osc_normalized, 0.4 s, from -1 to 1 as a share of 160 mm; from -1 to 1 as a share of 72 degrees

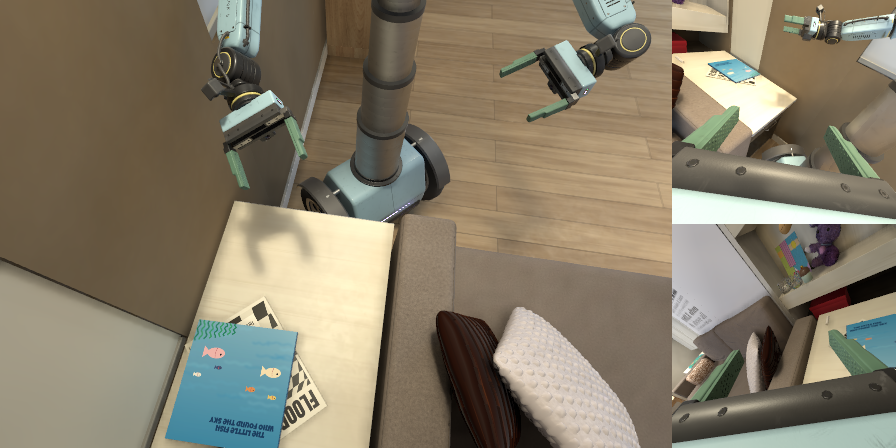R 213 -460 981, 95 -24 -19, -29 -88 -38, 110. L 325 68 937, -30 -91 -29, -95 28 11, 110. Camera 585 -574 1505, -37 24 -90, 58 82 -2

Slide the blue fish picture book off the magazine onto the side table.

[0.266, -0.353, -0.040, -0.026, 0.038, -0.105, -1.00, 0.000, 0.000, 0.000, 0.000, 0.000, 0.000, -1.00]
